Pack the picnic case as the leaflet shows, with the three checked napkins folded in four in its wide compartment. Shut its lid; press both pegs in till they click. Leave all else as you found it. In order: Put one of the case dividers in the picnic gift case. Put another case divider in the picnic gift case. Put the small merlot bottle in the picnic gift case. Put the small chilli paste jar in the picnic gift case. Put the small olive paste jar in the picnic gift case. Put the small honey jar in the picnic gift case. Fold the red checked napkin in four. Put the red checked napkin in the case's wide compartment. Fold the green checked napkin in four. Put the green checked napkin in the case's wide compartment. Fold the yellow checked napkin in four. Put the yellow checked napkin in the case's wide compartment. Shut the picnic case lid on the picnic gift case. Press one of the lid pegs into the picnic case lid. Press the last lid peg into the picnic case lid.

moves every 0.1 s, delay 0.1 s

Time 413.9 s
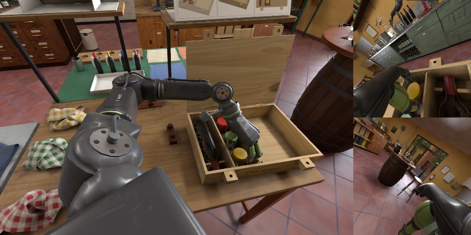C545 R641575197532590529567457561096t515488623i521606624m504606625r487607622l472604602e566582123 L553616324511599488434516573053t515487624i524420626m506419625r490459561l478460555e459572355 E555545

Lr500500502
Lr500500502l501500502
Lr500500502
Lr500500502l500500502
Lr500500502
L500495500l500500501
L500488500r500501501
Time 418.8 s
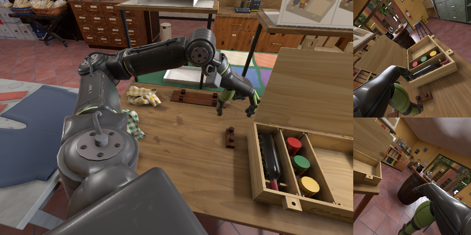C545 R641575197532590529567457561096t515488623i521606624m504606625r487607622l472604602e563582121 L543580338509600500401509505070t515496624i524411626m506411625r490460566l478461559e447556355 E555545

B482499582
B483499582
B483499581
B483499579
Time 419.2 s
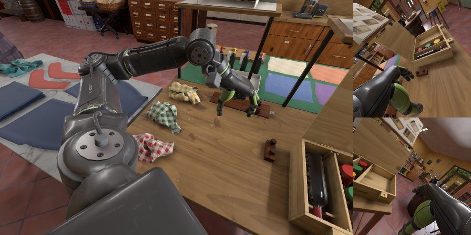C545 R641575197532590529567457561096t515488623i521606624m504606625r487607622l472604602e564582121 L543580338509600500401509505070t515496624i524411626m506411625r490460566l478461559e448556355 E555545

B483499576
B484499574
B485499569
B486499564
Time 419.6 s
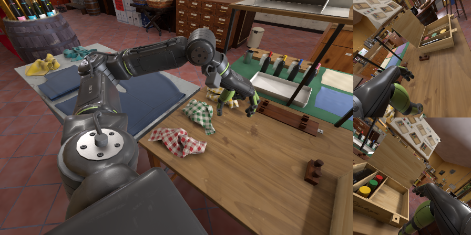C545 R641575197532590528567457561096t515488623i521606624m504606625r487607622l472604602e564582122 L543580338509600500401509505070t515496624i524411626m506411625r490460566l478461559e447556355 E555545

B488499557
B489499551
B491500544
B492500537
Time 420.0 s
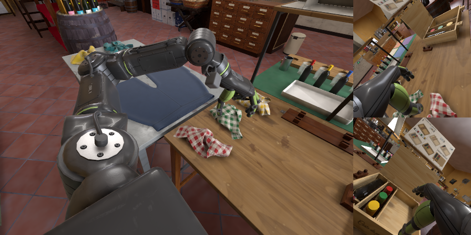C545 R641575197532590528567457561096t515488623i521606624m504606625r487607622l472604602e565582122 L543580338509600500401509505070t515496624i524411626m506411625r490460566l478461559e445556354 E555545

B494500528
B496500520
B498500511
hold
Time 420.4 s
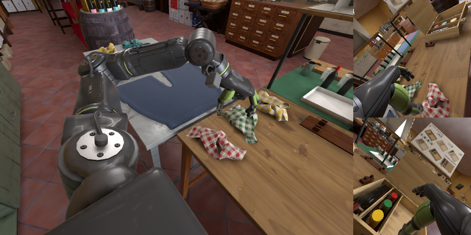C545 R641575197532590529567457561096t515488623i521606624m504606625r487607622l472604602e566582123 L543580338509600500401509505070t515496624i524411626m506411625r490460566l478461559e444556354 E555545

hold
hold
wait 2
E495500
E475502
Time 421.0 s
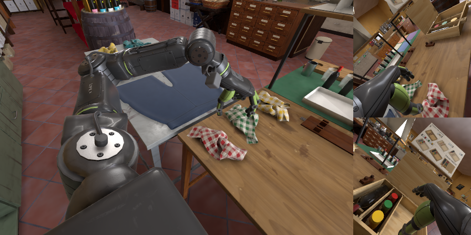C545 R641575197532590529567457561096t515488623i521606624m504606625r487607622l472604602e566582123 L543580338509600500401509505070t515496624i524411626m506411625r490460566l478461559e443556353 E555545

E444506
E411510
E386512
E375513
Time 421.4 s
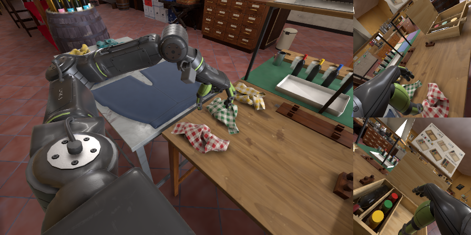C546 R645575226526590534554457572096t515488623i521606624m504606625r487607622l472604602e585582138 L521580345509600502401509486070t515496624i524411626m506411625r490460566l478461559e420555340 E544546

E381513
E403511
E437507
hold
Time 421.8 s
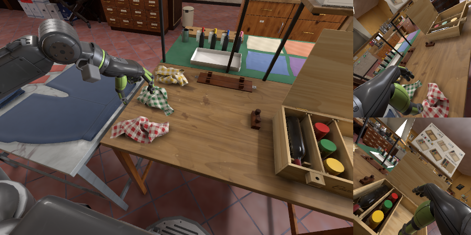C550 R629574299506590542512457590096t515488623i521606624m504606625r487607622l472604602e620581193 L463579342507600506421509440070t515496624i524411626m506411625r490460566l478461559e377554289 E514549

hold
hold
hold
hold
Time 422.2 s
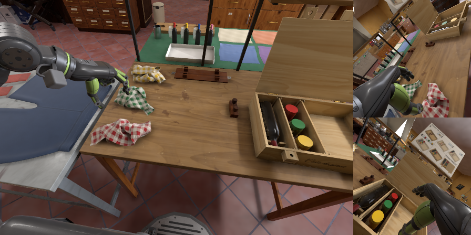C550 R621574313501590543502457590096t515488623i521606624m504606625r487607622l472604602e624581207 L451579337506600507428509431070t515496624i524411626m506411625r490460566l478461559e372554275 E508550

hold
L491502499500498500500t500496500i500503500m500504500
L481506498499496500500t500488500i500511500m500512500
L472510496499494501500t500488500i500511500m500512500
L466515495499492501500t500489500i500511500m500512500
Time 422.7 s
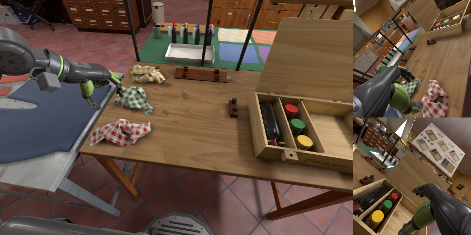C550 R621574313501590543501457590096t515488623i521606624m504606625r487607622l472604602e624581207 L446581337506600506431508428056t515489624i524418626m506418625r490460566l478461559e370553271 E508550

L462521494498491501500t500490500i500512500m500512500
L462526493498490501500t500491500i500513500m500512500
L464531493498488502500t500490500i499506500m500505500
L468535493498488502500t500492500i499506500m500505500
